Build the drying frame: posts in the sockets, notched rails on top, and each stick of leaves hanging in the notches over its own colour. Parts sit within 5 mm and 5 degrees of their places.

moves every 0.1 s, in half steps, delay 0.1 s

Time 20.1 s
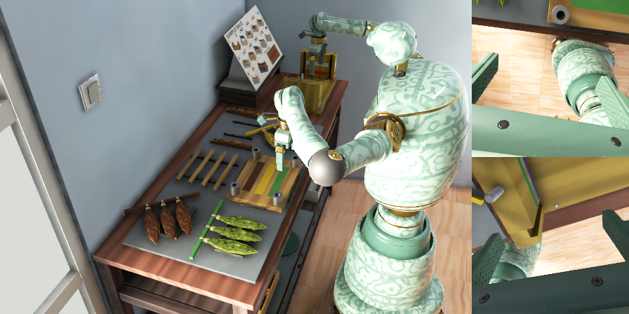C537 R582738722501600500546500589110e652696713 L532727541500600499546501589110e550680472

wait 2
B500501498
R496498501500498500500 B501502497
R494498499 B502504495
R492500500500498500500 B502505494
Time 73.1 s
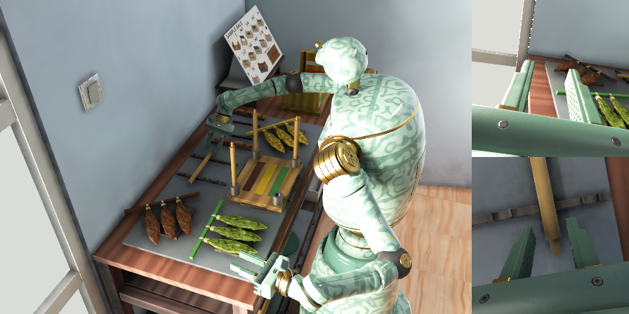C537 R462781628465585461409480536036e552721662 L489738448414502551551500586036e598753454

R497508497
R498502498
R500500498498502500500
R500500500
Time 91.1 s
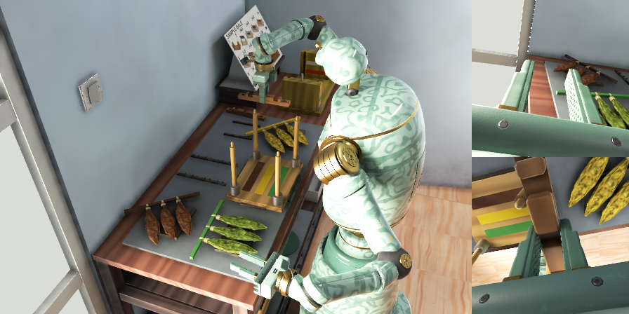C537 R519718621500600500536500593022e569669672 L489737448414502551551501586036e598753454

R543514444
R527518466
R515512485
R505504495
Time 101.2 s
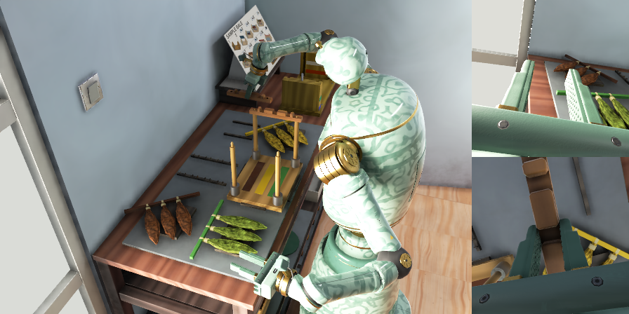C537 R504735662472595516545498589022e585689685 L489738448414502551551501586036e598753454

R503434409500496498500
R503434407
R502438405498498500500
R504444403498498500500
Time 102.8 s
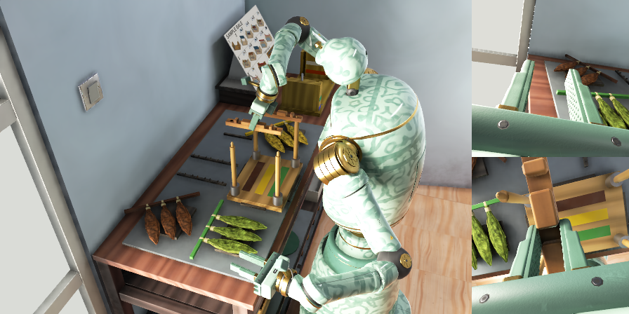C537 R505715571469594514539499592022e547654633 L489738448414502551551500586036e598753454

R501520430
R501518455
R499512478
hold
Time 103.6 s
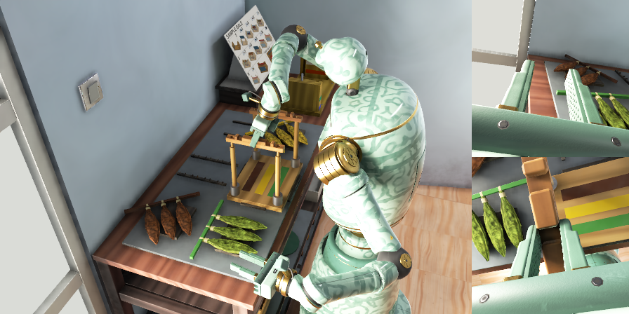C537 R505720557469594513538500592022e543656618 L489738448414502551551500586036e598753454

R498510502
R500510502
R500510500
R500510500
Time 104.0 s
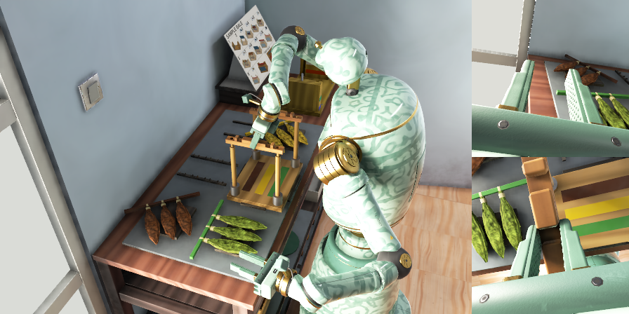C537 R505722557468594513537500593022e542656618 L489738448414502551551500586036e598753454

R500508500
hold
R500504502
hold
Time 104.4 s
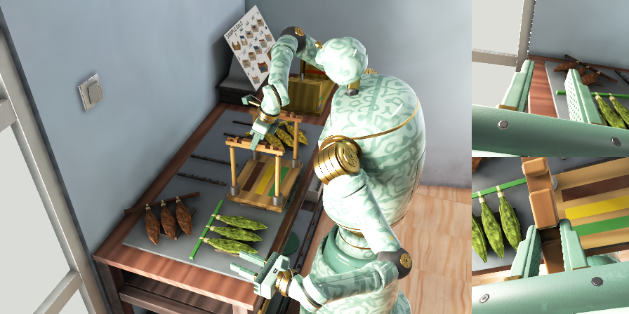C537 R505723557468594513537500593022e542657618 L489738448414502551551501586036e598753454

hold
R500504500
R500512500
R500520502
R498526502
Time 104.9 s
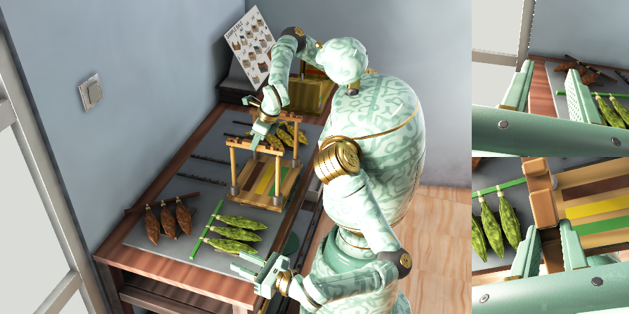C537 R505724557468594513537500593022e541657618 L489737448414502551551501586036e598753454

R497528503
hold
R497512503
R497512503502500502500
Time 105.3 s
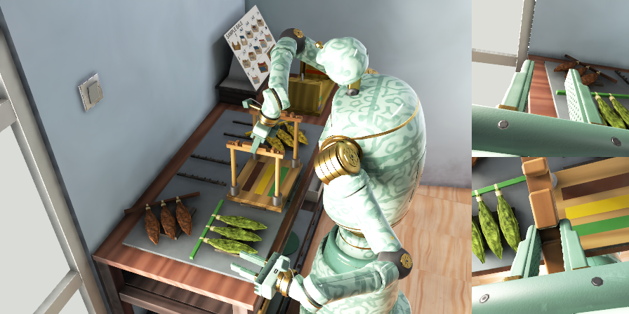C537 R506726557468594513537500593022e541659618 L490737448414502551551501586036e598753454

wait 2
R497506503
R498502502
R498500502
R498500502502500502520
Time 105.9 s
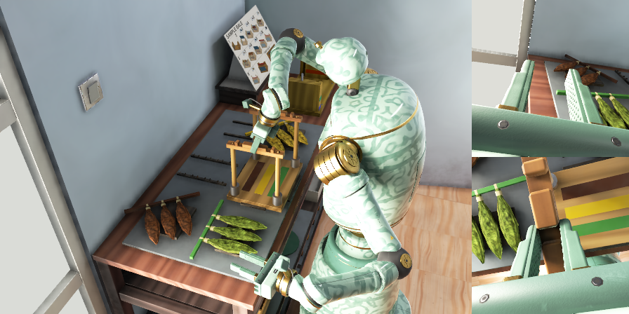C537 R506726557468594513537500593022e541659618 L489738448414502551551500586036e598753454

hold
R498500502
hold
hold
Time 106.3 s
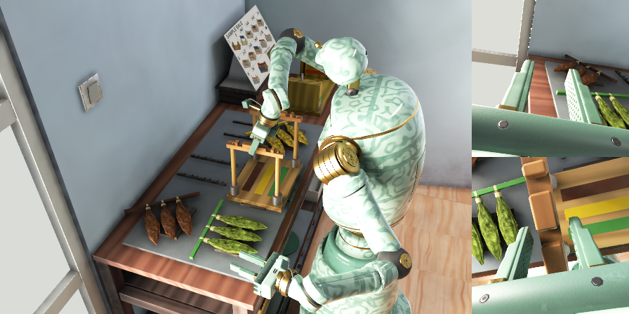C537 R505726557468594514537499593042e541658618 L489738448414502551551500586036e598753454

hold
R510474498
R518446498500502500500
R515434521500508500500
R505438552500514500500
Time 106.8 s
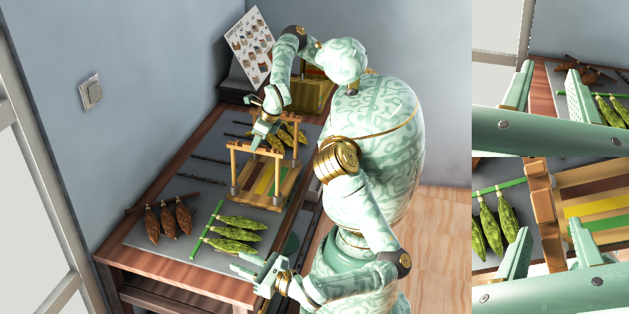C537 R507720557468594514538499593042e543654618 L489738448414502551551500586036e598753454

R501452580500524500500e532474555
R502466598500532500500
R504480605502534500500
R507490609502532500500
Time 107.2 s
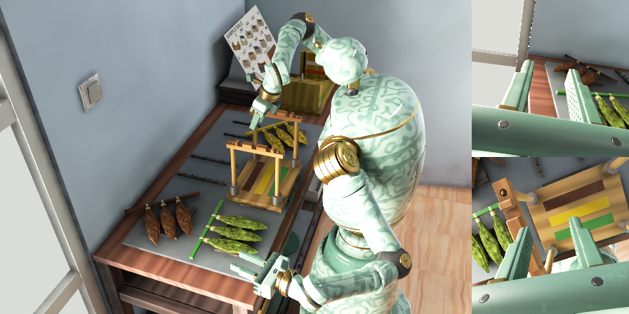C537 R508709573470594519553500585042e551648629 L489738448414502552552500586036e598753454

R507496609502530500500
R507500611502528500500e537504570
R509506609502524500500
R511510610500522500500
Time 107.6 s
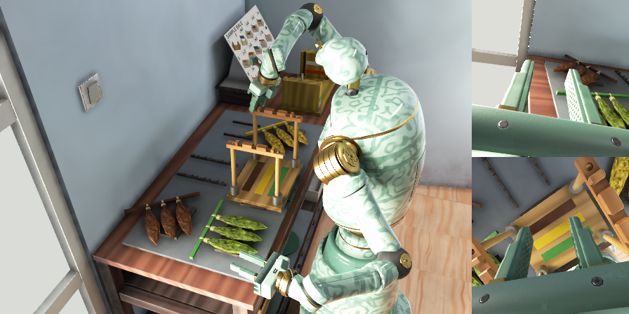C537 R510708597475593526571499571042e560646644 L489737448414502552552500586036e598753454

R511512608500518500500
R511514608502516500500
R513516608502514500500
R512514606500510500500e547540566
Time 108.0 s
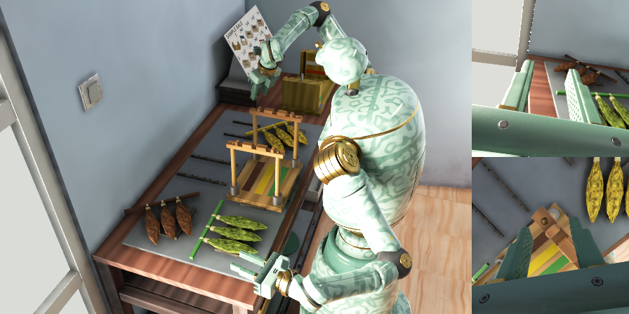C537 R512711621479594529580500560042e570651660 L489737448414502552552501586036e598753454

R513514608500506500500e549548565
R513516608500504500500
R512516606
R510514606
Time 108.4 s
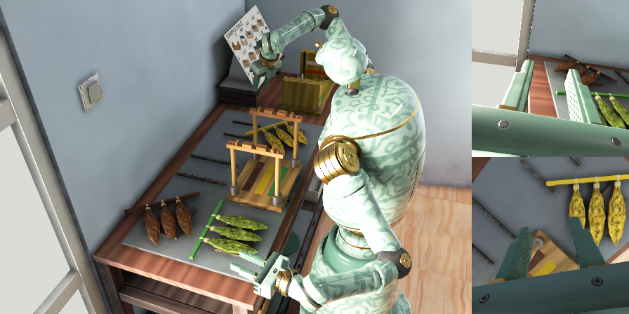C537 R515714645481594529583500555042e582660674 L489737448414502552552501586036e598753454

R510512602
R509512590
R506508568502500500500
R506506548
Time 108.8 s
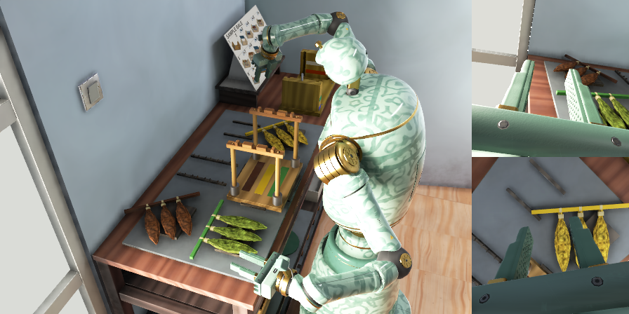C537 R517717666481594529583500555042e593670682 L489737448414502552552501586036e598753454

R503502524
hold
hold
hold
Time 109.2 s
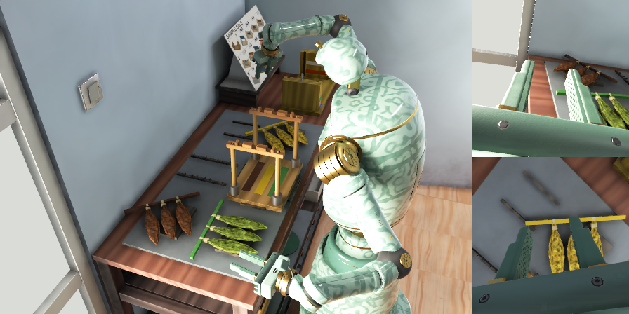C537 R518718673481594529583500555042e595673684 L489737448414502551551501586036e598753454

hold
B500499499
B501493489
B502481472
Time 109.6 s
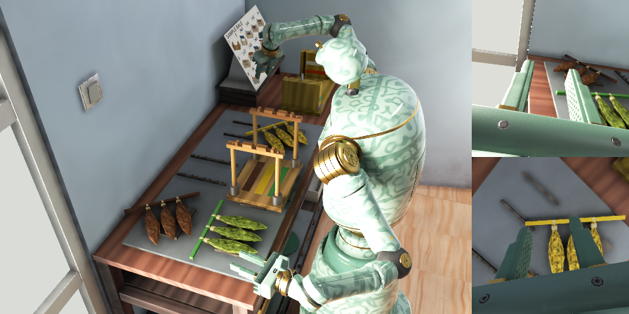C537 R519718673481594529584499555042e595673684 L489738449414502552552500586036e598753454

B502470456
B502464447
B502465448
B502470456
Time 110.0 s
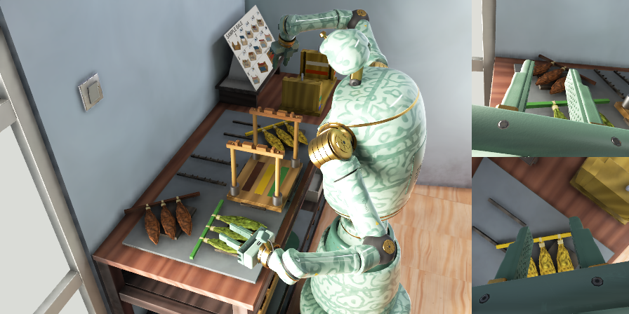C537 R542718698485594532590500543042e616673695 L481737479423502563563501577036e591753467

B502482474
hold
hold
hold
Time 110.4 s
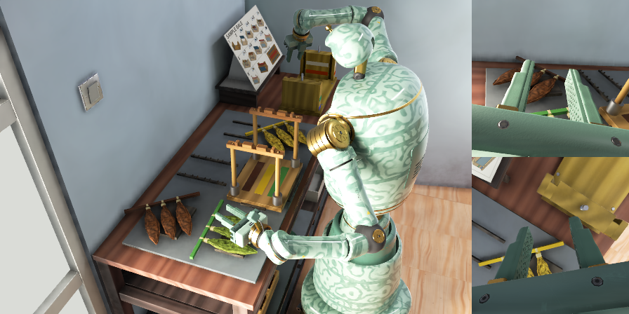C537 R554718708487594532593500537042e632673702 L479737494427502568568501573036e587753477

hold
hold
hold
hold
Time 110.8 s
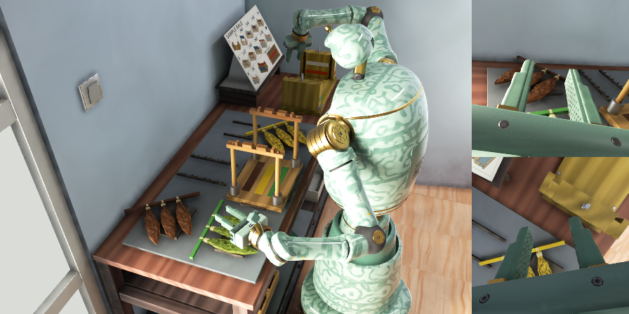C537 R553718707487594532593500537042e631673702 L479737493427502568568501573036e587753476

hold
hold
L478502523498502500494
L456506544493506504500
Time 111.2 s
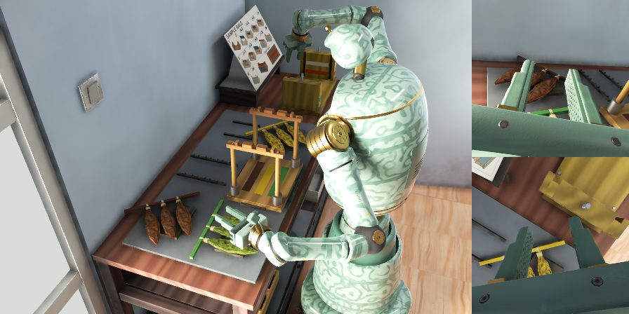C537 R553718707487594533593500537042e631673702 L478738494427502568568501573036e587753476

L447514556485512507500
L444522561477518509500
L447528556471520510500
L452530551470522513500
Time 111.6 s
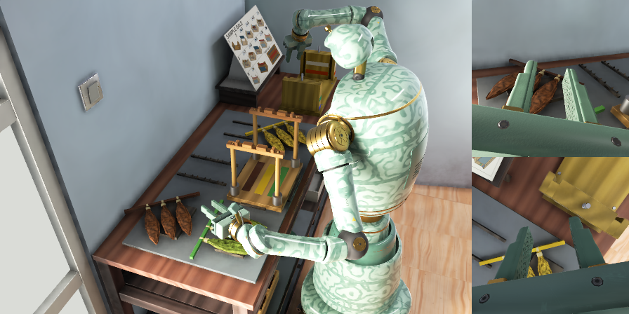C537 R553718707487594533593500537042e631673702 L466741507435507575575514564030e574755474

L457530548471522510500
L459532546471522510500
L462530541471522510500
L465528538471520510500
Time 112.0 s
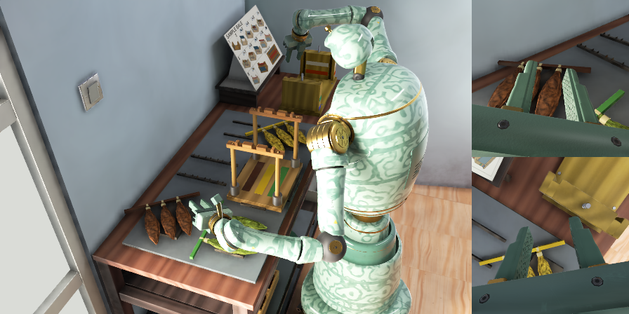C537 R553718707487594533593500537042e631673702 L456749517447519583583533545030e558755472

L465528536470520511500
L466526534470520511500
L468526531469520509500
L467524529471520508500
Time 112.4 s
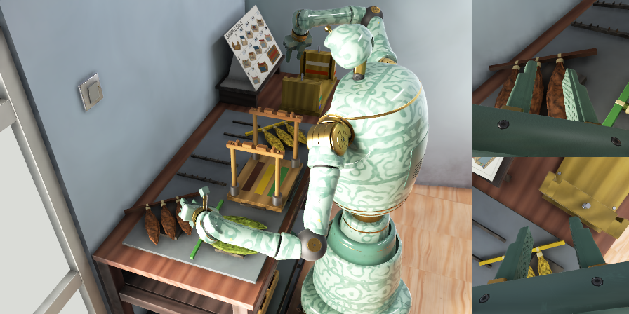C537 R553718707487594533593500537042e631673702 L449755525459534585585548522030e543751471

L469522529471520508500
L471522529471520508500
L471522529469520509500
L471520527470520511500
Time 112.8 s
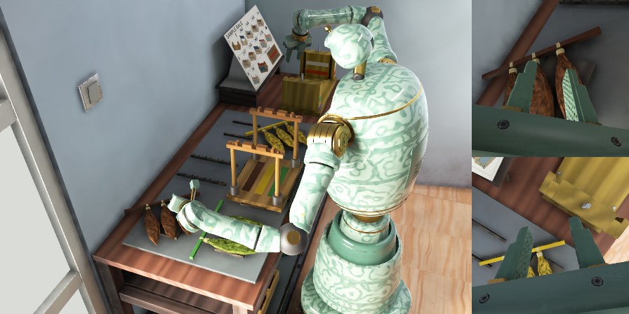C537 R553718707487594533593500537042e631673702 L442760532470551581583555496030e530744471

L472518524470518511500
L472514524469518509500
L474510524469518509500
L474506524469518509500
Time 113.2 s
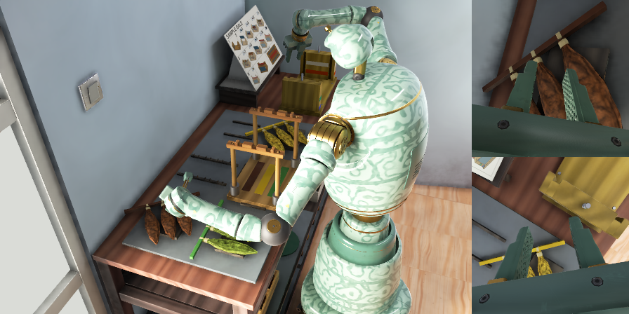C537 R553718707488594533593500537042e631673702 L435764537478567571577557470030e517737475

L477502525469518507500
L478498523469518507500
L480492523469518509500
L482488522467518509500
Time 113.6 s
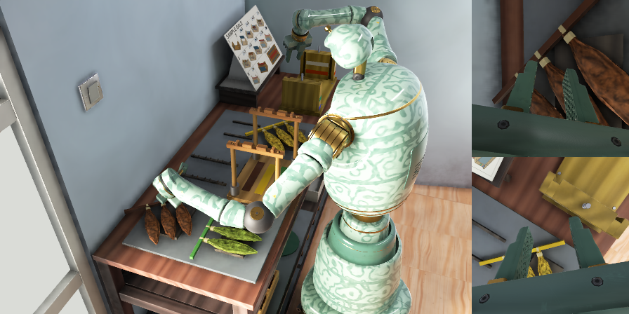C537 R553718707488594533593500537042e631673702 L430765542483581555567551447030e506732482

L484488522467518509500
L484486522469518507500
L484488520469518507500
L482490520469516509500
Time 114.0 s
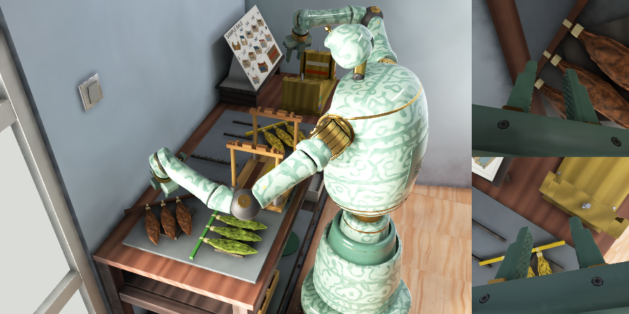C537 R553718707488594533593500537042e631673702 L426762547484592536556538426030e497729492

L481494518467516509500
L481500518467516507500
L481508514467516507500
L482516510467516507500
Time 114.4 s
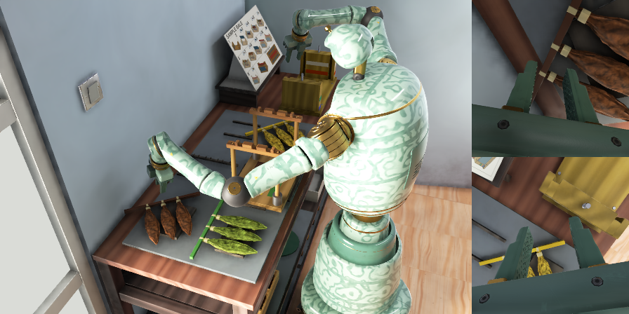C537 R553718707488594533593500537042e631673702 L421762551482597514544521412030e491726504

L483524506469516507500
L484530501473514508500
L487534499479510507500
L491532498488506503500
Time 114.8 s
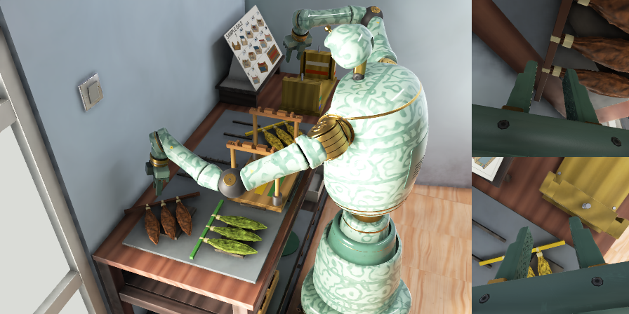C537 R553718707488594533593500537042e631673702 L417768552478597494533502406030e488726514

L495518497494502501500
hold
hold
hold
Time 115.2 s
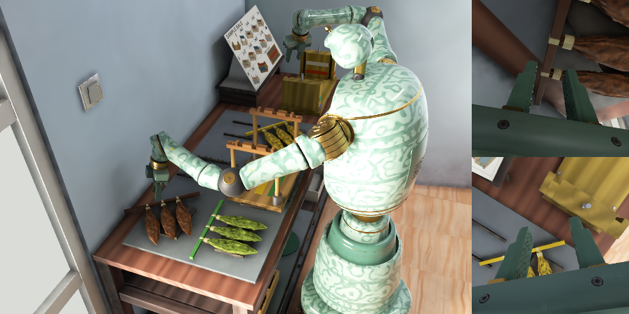C537 R553718707487594533593500537042e631673702 L416771551477597491531498405030e488727516

L494524499502500500500
L487546499
L487550497
L491544496500500502500
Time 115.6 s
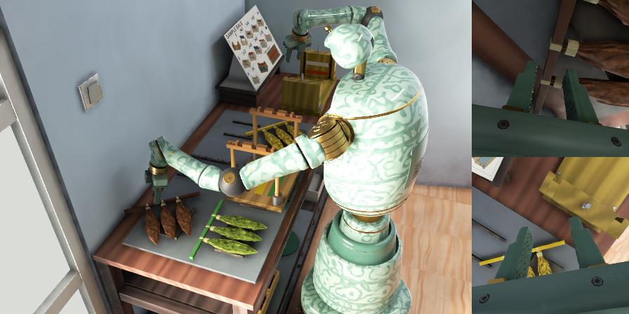C537 R553718707488594533593500537042e631673702 L415778551478597491531498405030e488729518

L493532497
L495520497
L498510498
L500504500
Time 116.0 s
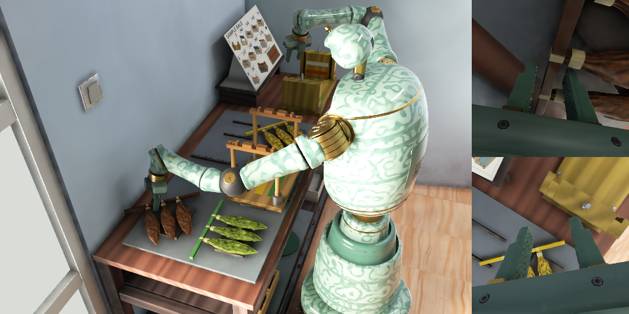C537 R553718707487594533593500537042e631673702 L413785550477597491531499405030e489730520

hold
hold
L500498500500500500470
hold
hold
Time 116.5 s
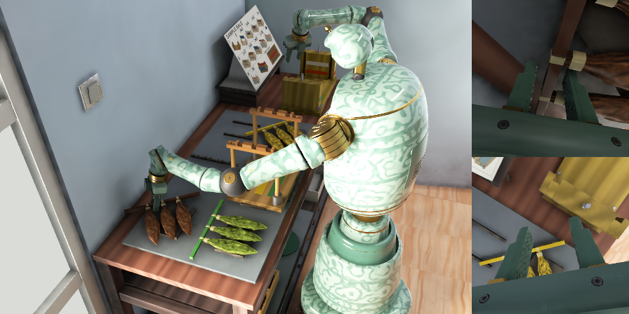C537 R553718707487594533593500537042e631673702 L413785550477597491531499405021e489731520

hold
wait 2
L502462500
L502426500
L502416500
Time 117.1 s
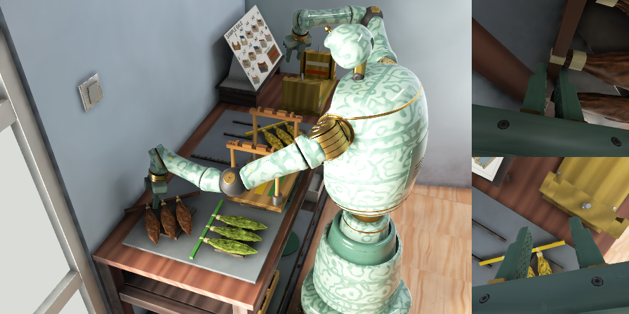C537 R553718707488594532593500537042e631673702 L413782551477597491531499405010e489730520

L502426500
L502456500
hold
hold
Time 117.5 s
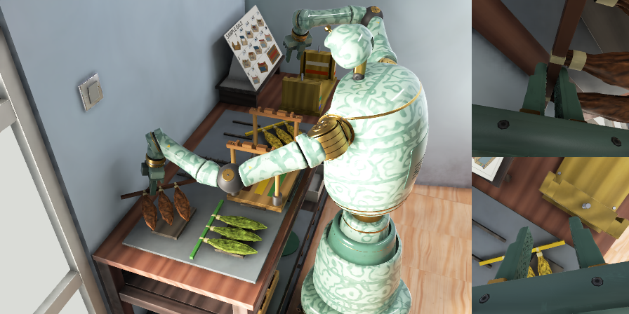C537 R553718707487594533593500537042e631673702 L413767551477597491531499405010e487725518

hold
B497500504
B490500515
B479499531
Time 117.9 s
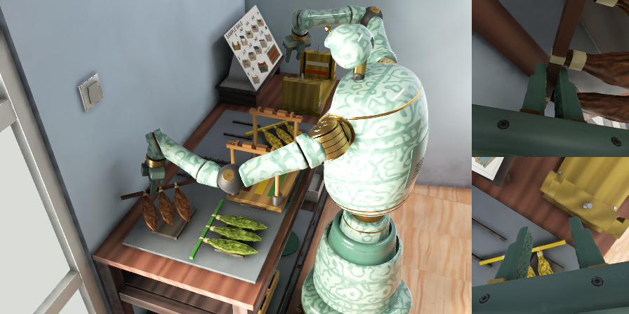C537 R552718706487594532593500538042e631673702 L414768549477597491532499405010e488725518

B469499546
B462498557
B457498564
B455498566
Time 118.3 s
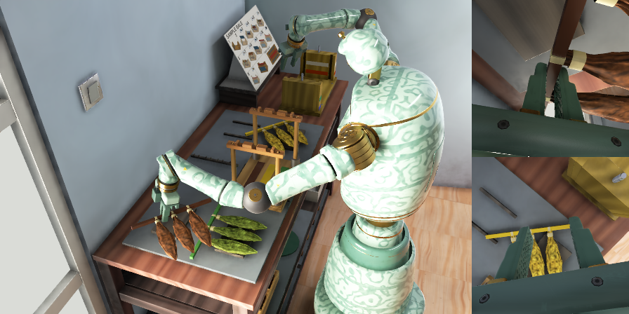C537 R545718688482594530586500551042e624673696 L432768511479597488546499411010e506725495

L502496500 B456497565
B460497560
B466498551
B474499537
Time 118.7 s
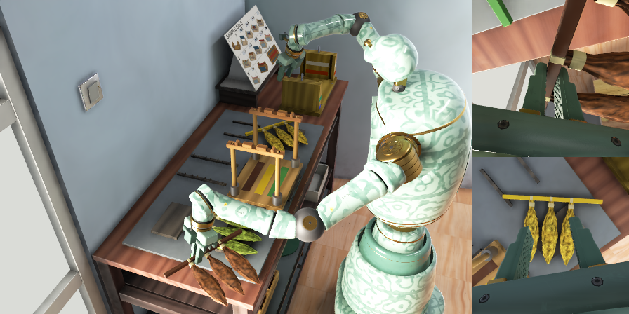C537 R539718664477594526574500567042e614673687 L462767468481597484562499422010e539725466

B485500521
hold
hold
hold
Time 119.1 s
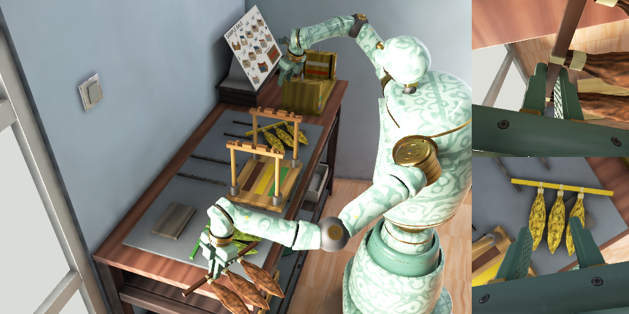C537 R539718657475594525570500571042e612673683 L472767457482597483566499425010e553725457

hold
hold
hold
hold
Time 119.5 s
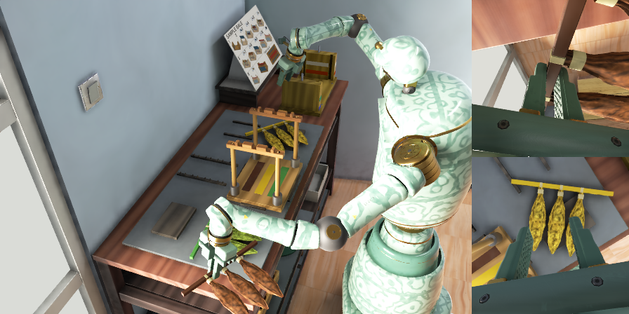C537 R538718657476594525570500571042e612673683 L472767457482597483566499425010e553725457

L507478525
L513456550
L514440567502500500500
L514430577506500501500
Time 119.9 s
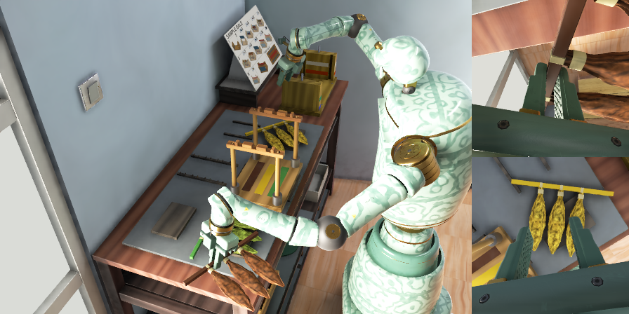C537 R538718657476594525571500571042e612673683 L474761465482597483567500425010e552725458

L511424581515498503500
L509420582524496507500
L510418584531496510500
L510418584533496511500
